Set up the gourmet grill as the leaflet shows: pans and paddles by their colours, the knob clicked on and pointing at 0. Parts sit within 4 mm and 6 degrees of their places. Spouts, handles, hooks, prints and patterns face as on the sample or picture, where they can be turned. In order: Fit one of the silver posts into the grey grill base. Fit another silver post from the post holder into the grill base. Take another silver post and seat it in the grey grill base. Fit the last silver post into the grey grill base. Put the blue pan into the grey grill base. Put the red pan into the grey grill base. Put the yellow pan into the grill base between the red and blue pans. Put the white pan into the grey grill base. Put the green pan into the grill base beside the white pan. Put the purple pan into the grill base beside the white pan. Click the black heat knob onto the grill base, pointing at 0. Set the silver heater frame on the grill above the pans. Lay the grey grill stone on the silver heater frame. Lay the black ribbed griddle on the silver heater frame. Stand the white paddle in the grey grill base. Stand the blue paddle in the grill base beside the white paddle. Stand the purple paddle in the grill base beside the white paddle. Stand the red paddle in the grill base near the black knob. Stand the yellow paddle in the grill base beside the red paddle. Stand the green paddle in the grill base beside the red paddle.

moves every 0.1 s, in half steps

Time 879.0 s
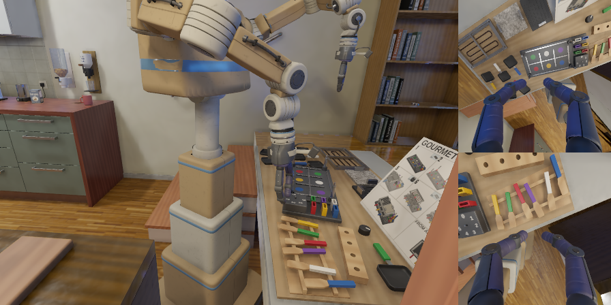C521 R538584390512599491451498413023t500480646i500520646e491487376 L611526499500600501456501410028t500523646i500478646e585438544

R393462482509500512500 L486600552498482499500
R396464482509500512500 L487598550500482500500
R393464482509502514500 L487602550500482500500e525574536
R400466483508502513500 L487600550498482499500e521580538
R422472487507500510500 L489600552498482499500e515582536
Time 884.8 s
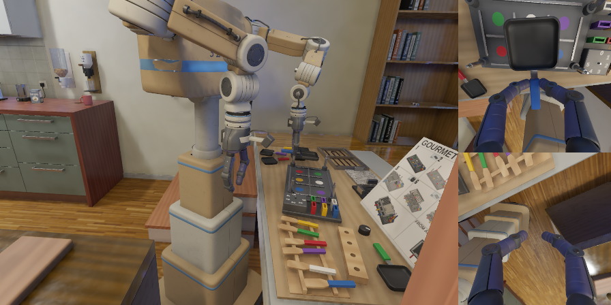C521 R507573385500600500451500413023t500480646i500520646e467479361 L569588483503600500482500402011t500514645i500486646e589490524

L451554423498508499500
L462576441498508499500
L478580469498508499500
L490576487497508498500
L498554499
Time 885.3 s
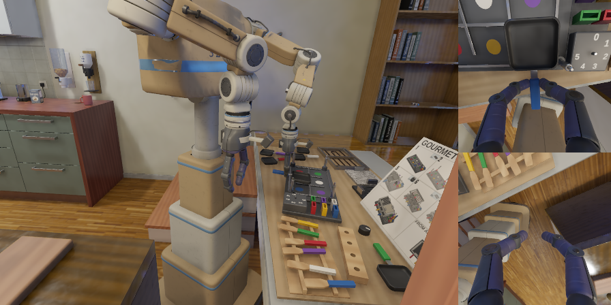C521 R507573385500600500451500413023t500480646i500520646e467479361 L561606469503600500475500403011t500514645i500486646e577503509

L500534503
L502516504498502499500
L499506504
hold
hold
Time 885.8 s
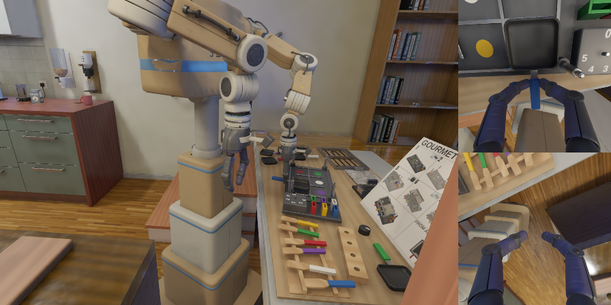C521 R507573385500600500451500413023t500480646i500520646e467479361 L561611469504600499474500403011t500514645i500486646e574506508

L500498503
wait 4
L499496504
L500498507
hold
hold
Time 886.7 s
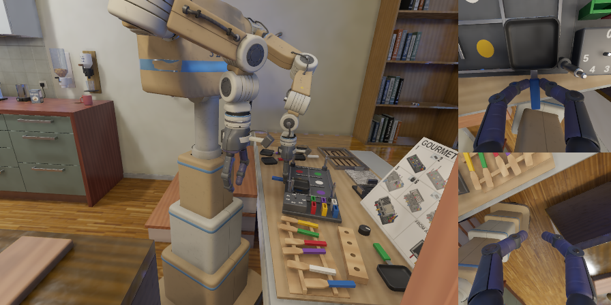C521 R507573385500600500451500413023t500480646i500520646e467479361 L561612470504600499474500403011t500514645i500486646e575506509

hold
L498502503501500496500
L498506503500500490500
L498512503
L499518502t500485493i500524488
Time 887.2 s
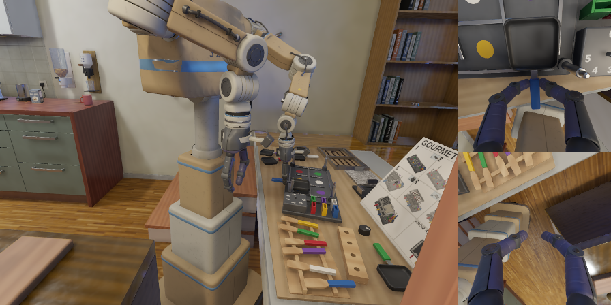C521 R507573385500600500451500413023t500480646i500520646e467479361 L561613470508600499474501404011t500514645i500486646e573508508

L500516503t500495498i500509497
L499508504t500501500i500499500
L499502504t500503500i500497500
L499500502t500504500i500496500
hold
